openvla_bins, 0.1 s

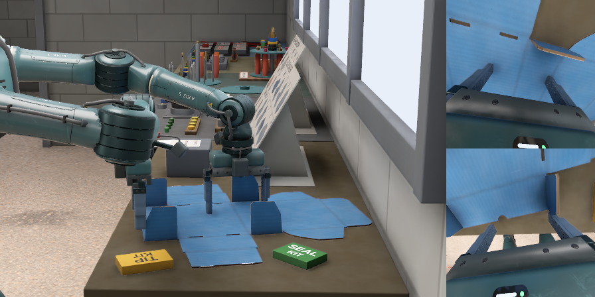R -167 129 1467, 0 97 24, 16 23 -96, 110. L 29 124 1584, 0 97 24, 98 -4 17, 110. Base. Camera 1305, 0 -97 -23

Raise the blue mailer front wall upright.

129 128 128 128 128 128 255 128 128 128 128 128 128 255 128 128 128
